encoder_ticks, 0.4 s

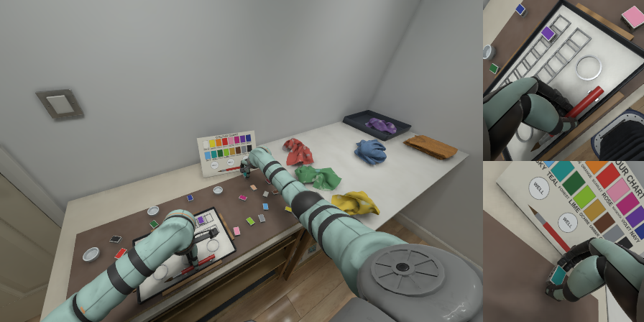R joints 47 32 -7 46 47 -61 20, 653 -401 34, 0 0 -100, 99 -13 0, 34, tips 13 16 105, 18 62 105, 4 63 106. L joints 51 10 -57 91 81 -123 118, 369 -54 40, -50 -3 -87, -87 -2 50, 10, tips 12 -26 105, 18 -48 106, 3 -48 105. Torso joints 286. Base. Camera 114 -46 627, 67 -41 -62, -49 -87 4
2581,2415,1965,2568,2588,1355,2275,34,13,16,105,18,62,105,4,63,106,2624,2161,1394,3083,2965,646,3388,10,12,-26,105,18,-48,106,3,-48,105,286,0,0,2048

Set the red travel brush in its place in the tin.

2581,2414,1965,2566,2587,1356,2274,12,14,36,100,17,50,102,4,55,104,2624,2163,1394,3087,2967,644,3390,17,12,-22,105,18,-51,105,3,-53,106,286,0,0,2048
